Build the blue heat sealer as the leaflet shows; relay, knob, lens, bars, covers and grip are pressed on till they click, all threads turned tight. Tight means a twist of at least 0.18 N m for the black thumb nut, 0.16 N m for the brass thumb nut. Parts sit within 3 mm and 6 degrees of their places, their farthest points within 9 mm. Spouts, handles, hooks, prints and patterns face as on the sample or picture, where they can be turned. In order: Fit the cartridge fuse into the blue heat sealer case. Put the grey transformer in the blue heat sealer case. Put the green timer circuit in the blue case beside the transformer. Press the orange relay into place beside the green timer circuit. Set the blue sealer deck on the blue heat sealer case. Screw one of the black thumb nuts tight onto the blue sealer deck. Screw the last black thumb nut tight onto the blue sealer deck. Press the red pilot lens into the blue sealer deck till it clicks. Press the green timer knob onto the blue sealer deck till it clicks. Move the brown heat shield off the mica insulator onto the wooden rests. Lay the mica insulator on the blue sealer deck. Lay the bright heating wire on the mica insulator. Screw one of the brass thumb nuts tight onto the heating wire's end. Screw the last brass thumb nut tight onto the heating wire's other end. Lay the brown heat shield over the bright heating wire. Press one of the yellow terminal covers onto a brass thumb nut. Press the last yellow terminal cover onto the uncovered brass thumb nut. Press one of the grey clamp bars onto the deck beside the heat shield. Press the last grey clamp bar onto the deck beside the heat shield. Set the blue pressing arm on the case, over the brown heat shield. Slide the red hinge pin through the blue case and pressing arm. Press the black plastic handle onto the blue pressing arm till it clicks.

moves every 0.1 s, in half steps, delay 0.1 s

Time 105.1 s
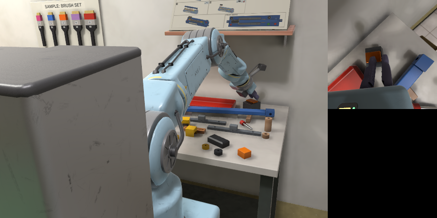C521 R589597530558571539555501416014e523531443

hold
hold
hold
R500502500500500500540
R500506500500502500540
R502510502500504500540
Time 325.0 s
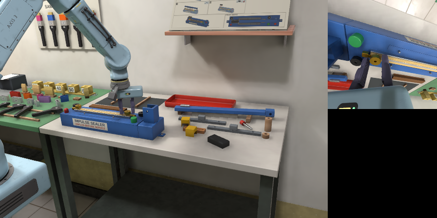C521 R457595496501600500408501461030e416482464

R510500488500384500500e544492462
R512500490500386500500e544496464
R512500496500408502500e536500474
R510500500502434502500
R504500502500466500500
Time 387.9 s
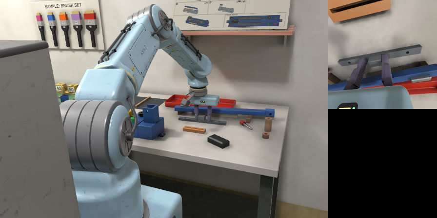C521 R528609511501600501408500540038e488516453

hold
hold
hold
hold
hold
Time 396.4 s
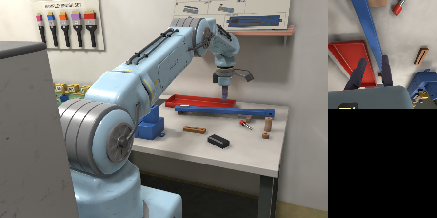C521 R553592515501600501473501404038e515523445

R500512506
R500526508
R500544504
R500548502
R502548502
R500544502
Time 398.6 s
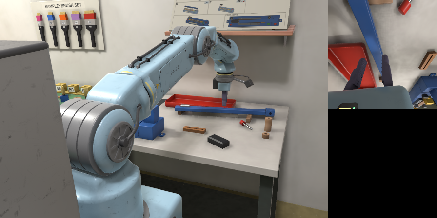C521 R554598517501600501473501404038e515529447

R500502486502502502500
R498502470504504504500
R500494458506512506500
R500490454504516508500
R492486470500506504500
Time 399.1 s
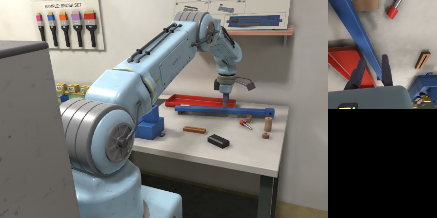C521 R553597507497600504465503406038e518516441

R482484498496492498500
R486484524496486494500
R502484538498486492500
R510486536498494494500
R510490526498500498500
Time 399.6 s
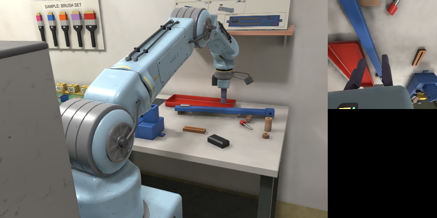C521 R552593514501600502473502404038e515519444

R508494512
R504498504500502500500
hold
hold
R500512502
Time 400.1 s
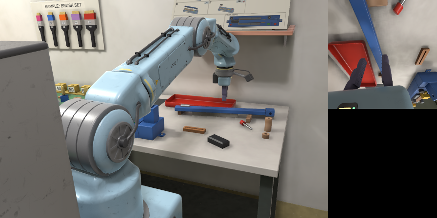C521 R553593515501600501472501404038e515523445

R500528504500498500500
R500546504
R502550506
R502548504
R500542502
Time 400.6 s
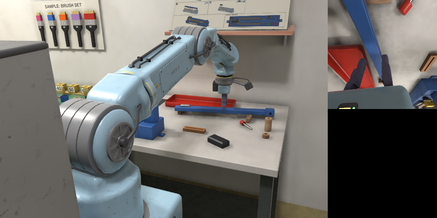C521 R554604516501600501473501404038e516531447

R500526504
R502516504
R502508502
hold
hold
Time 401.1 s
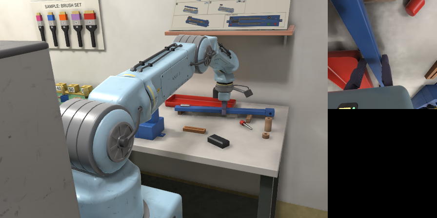C521 R554608517501600501473501404038e516535448

R500500500500498500480
hold
hold
hold
hold
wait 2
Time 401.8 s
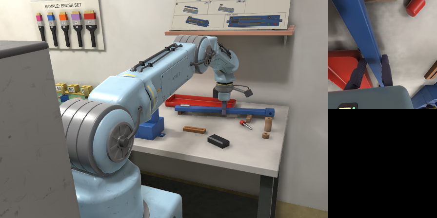C521 R554608517501600501474501403030e516535448

hold
hold
hold
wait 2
R500490500
R498480500502502500500
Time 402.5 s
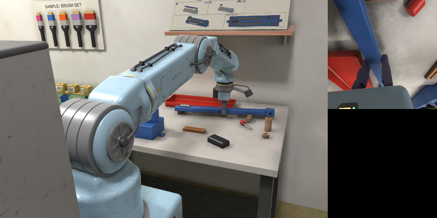C521 R554608517501600501474501403026e516534447

R490470498502504502500
R478468492504506504500
R460476488508512504500
R444486480510516506500
R432494478510516506500
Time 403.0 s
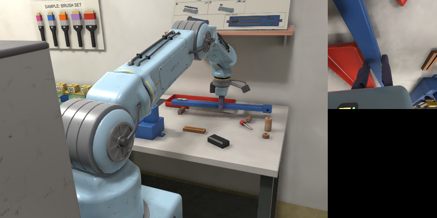C521 R545601514498600506465505406026e514518444

R418492479508516502500
R402488481504514502500
R392484487500506506500
R388482493496498510500
R388476491498486510500
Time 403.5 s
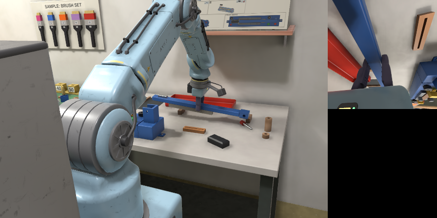C521 R522599510495599510457507410026e502502442

R390470487504478508500
R394466483506480500500
R392462483506488490500
R394462485504498482500e392444487
R406462485500504478500
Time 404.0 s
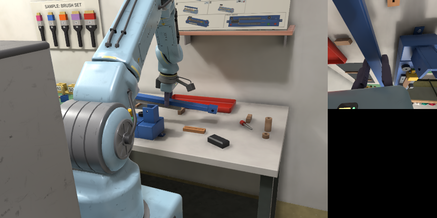C521 R491590507495599512470510405026e484487438

R412462489492494482500
R418462491484482490500
R420466491478484498500
R418474491480498500500
R402484493490516498500
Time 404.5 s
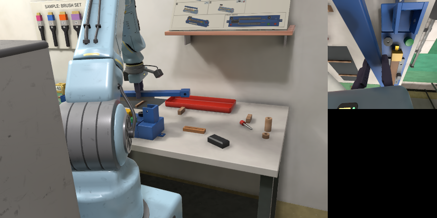C521 R466580503505600499477500403026e465484437

R392494497500528498500
R396504503504526502500
R408512509506518508500
R436518508504510508500
R464516506504506506500
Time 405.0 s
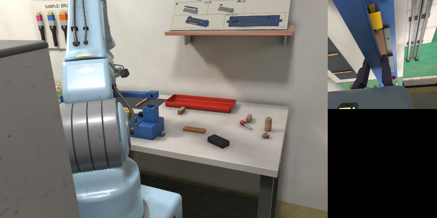C521 R442581504502600500459501409026e452487438

R486508504
R496500500
hold
hold
R502504500
R502510498
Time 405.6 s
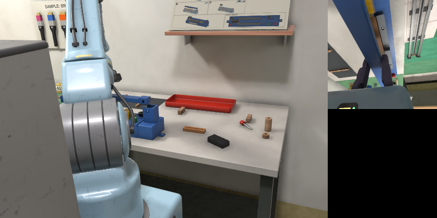C521 R439583505501600501458501409026e451487438

R500514498
R500514500
R500510500500498500500
hold
hold
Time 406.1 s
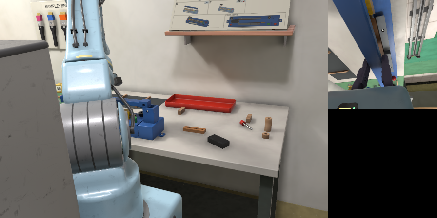C521 R439587505501600501458501409026e451489439

hold
R502498500
R506500498
R510500496
R510500494
R510500494
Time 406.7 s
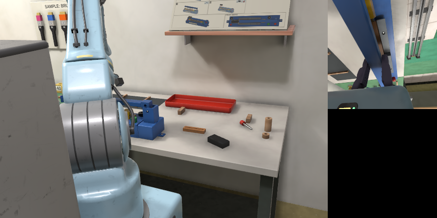C521 R441587504501600501458501409026e452488439

R510500496
R512500496
R510500496
R510500496
R512500494
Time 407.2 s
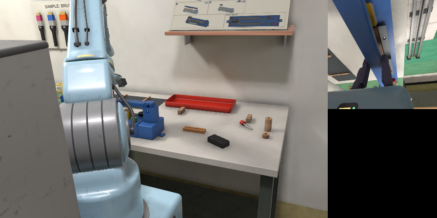C521 R443587503500600501459501409026e454487438

R500500500
R500500502
hold
hold
hold
hold
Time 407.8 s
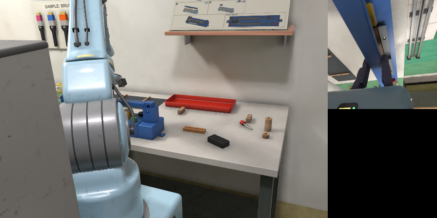C521 R443587503501600501458501409026e454487438

R502504500e502510498
R502508500
R502512500
R502512500
R500512498
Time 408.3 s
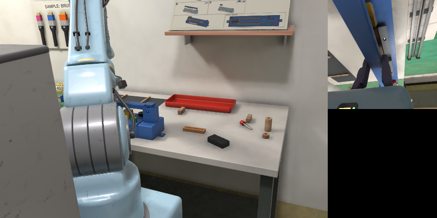C521 R443590503501600501458501409026e454490439

hold
hold
R502498500
R502500500
R500504500
R500508502
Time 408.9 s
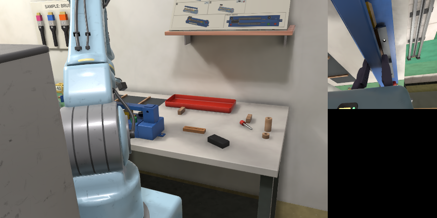C521 R443591503501600501458501409026e454490439

hold
hold
hold
R498500500500500500510
R498500500500500500506
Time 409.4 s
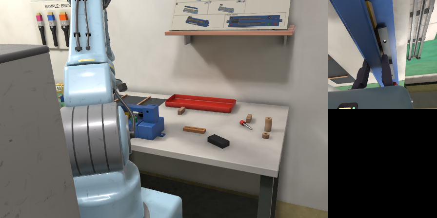C521 R443592503501600501458501409029e454491440

hold
hold
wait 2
R500494498
R500486496
R500472496
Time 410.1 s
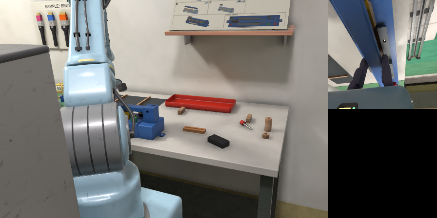C521 R442591503501600501458501409032e454490439

R500460498
R508454498500502500500
R524458498500504500500
R556472498500506502500
R586486495502510502500
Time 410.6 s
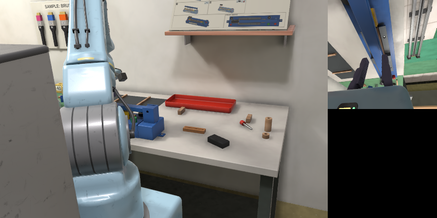C521 R448580502500600501456501410032e458484434

R608494493502516500500
R616498493502518500500
R622500493502522502500
R620500493502526502500
R618500491504526502500
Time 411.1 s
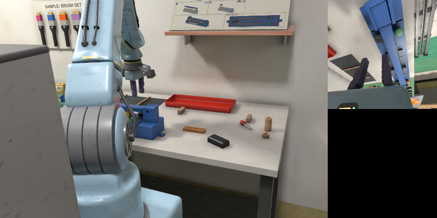C521 R480579500500600504440503420032e473481432

R612500491504524502500e548502496
R614500493502524502500
R616500493502526502500
R624500493504526502500
R622500493504526502500
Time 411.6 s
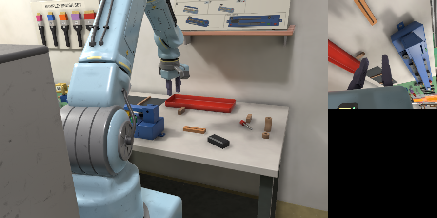C521 R509579497499600506424503435032e489483431

R618500493502526502500
R622502493502526504500
R620506493504524504500
R612514493504522502500
R600532493502520502500
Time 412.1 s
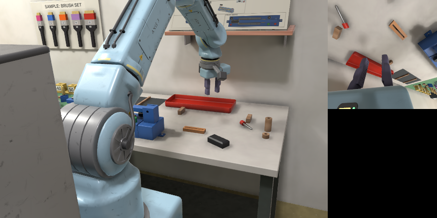C521 R541580495498599510411502455032e506491431

R586552495500516502500
R582570495500512502500
R572574496502508500500
R554560496502506500500
R534540498502504500500
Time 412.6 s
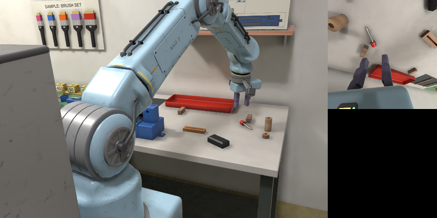C521 R564596493497599511406501467032e521508434

R518518500
R506506500
hold
hold
R500508500500494500486
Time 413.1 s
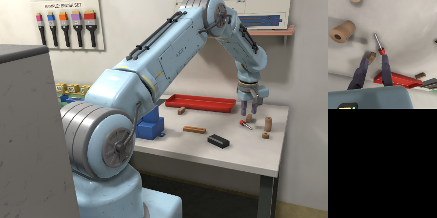C521 R568600493497599511406501467032e522510434

R500516498500486500500
R500526496500480500500e506516506
R500530496500480500500
R500534500500486500500
R502534500
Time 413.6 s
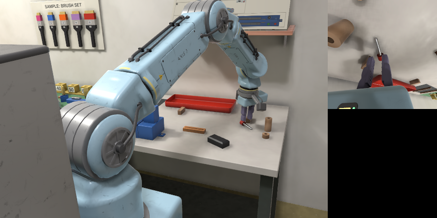C521 R568608493496599511411501454018e524514435

R502528502
R504516502500500500500
R502508500
hold
hold
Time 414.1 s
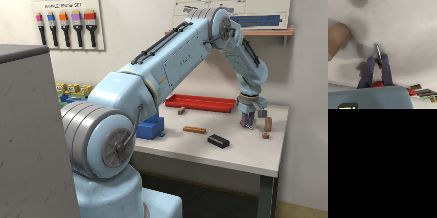C521 R568611493496599511412501453018e526518435

hold
R500500500500500500482
hold
hold
hold
hold
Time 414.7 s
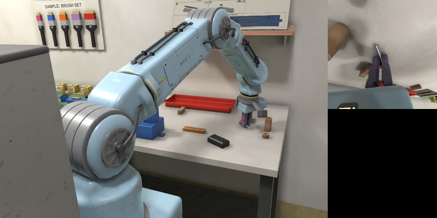C521 R568611493496599511412501453006e525518435

hold
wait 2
R500492500
R500480500
R494460500500496500500
R484442498500492498500
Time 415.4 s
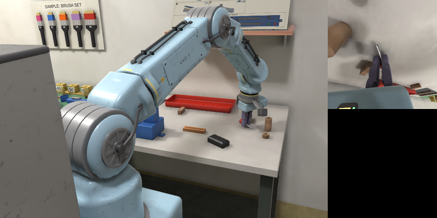C521 R568607493495599511412501453006e525514435

R466420494500484498500
R450406490500476498500
R438404488498468496500
R428412488498460496500
R418438487500444494500
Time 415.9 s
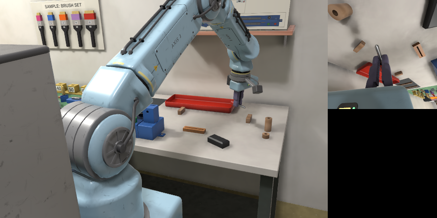C521 R556585491497599510424504435006e514493428

R410464485500430494500
R404484485498422494500
R404496485498418492500
R400502483498414492500
R392500481498410494500
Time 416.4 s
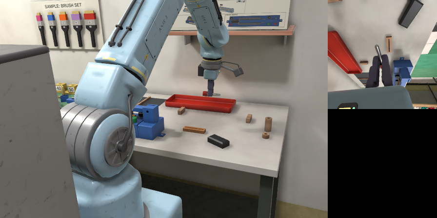C521 R530578487498600506485506401006e505481421

R392500481498410496500
R390500483498410496500e464476492
R388500483498410496500
R386502481496412496500
R392504481496424498500
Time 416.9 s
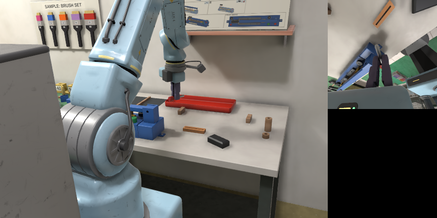C521 R499578482499600503566503425006e495475419

R402508485496440500500
R430510488498460500500
R460512492500480500500
R482508496500492500500
hold
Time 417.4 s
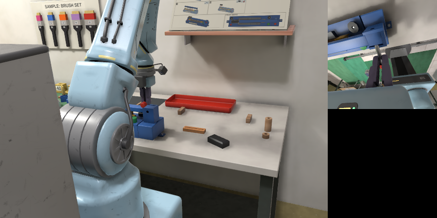C521 R480581479500600501591500458006e490474421

hold
hold
hold
R496504490
R490510478
R486516470
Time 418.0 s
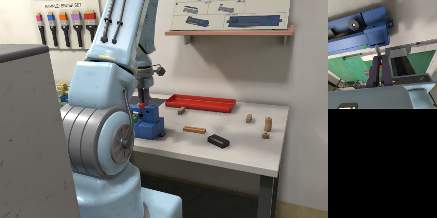C521 R479582477500600501591500458006e490474420

R486520472
R492530482
R498536496
R502528506
R502512508
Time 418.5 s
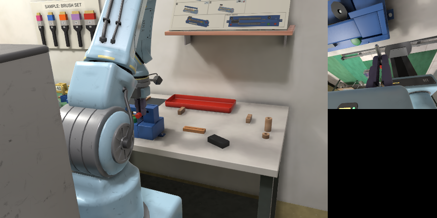C521 R477589473500600500591500458006e489476423

R502504504
hold
hold
hold
R502498502
R502498504
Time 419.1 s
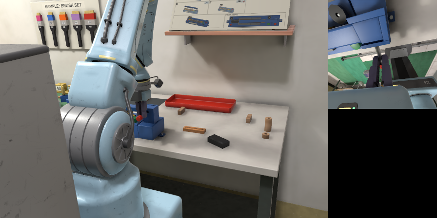C521 R477590474500600501591500458006e489476424

R504500506
R504500510
R504500510
R504500510
R504500510
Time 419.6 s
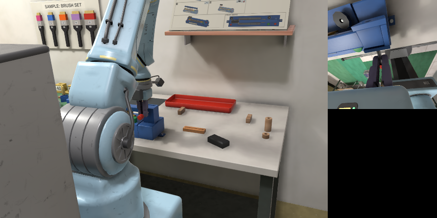C521 R478590476500600501591500458006e490477425

R504500510
R504500510
R506500510
R506500510
R504500510
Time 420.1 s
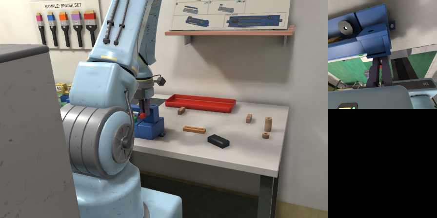C521 R480590479500600501591500458006e491479426

R504500510
R502500508
hold
hold
hold
R500500500500500500518
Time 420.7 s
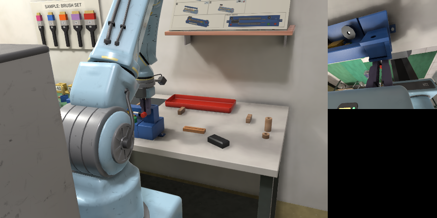C521 R480590481500600501591500458006e492479426

hold
hold
hold
R502500500
R508500496
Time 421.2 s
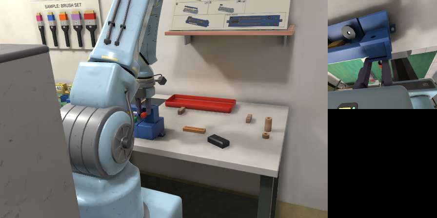C521 R481590481500600501591500458024e492479426

R508500490
R496500476
R488500470
R490498480
R494500496
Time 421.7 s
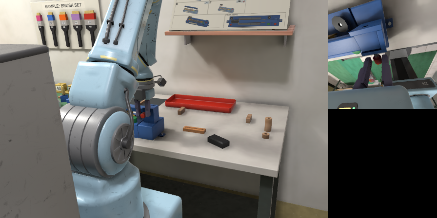C521 R480590476500600501591500458024e491477424

hold
hold
hold
R500500500500500500485
hold
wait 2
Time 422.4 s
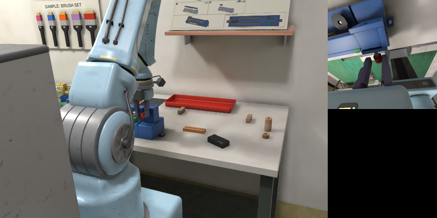C521 R479590476500600501591500458024e491477424

hold
hold
hold
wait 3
R500498500498500500500
R502498504494500502500
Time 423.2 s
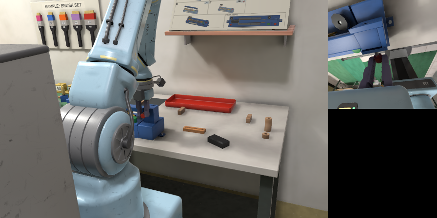C521 R479590476500600500591500458016e491477424

R504498508492500504500
R506498510494500504500
R506498510
R504500510
R504500510
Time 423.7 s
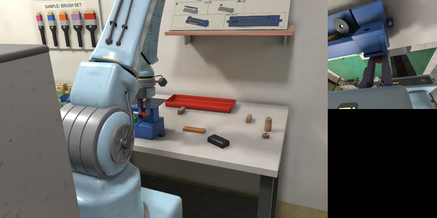C521 R480589478498600496591501458016e494480426

R504500510
R504500510
R504500510
R504500508
hold
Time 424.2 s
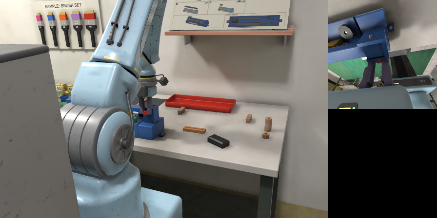C521 R481589480498600496591500458016e494481427

hold
hold
R502500502
hold
hold
R500500502500500500510
R500500502500500500506
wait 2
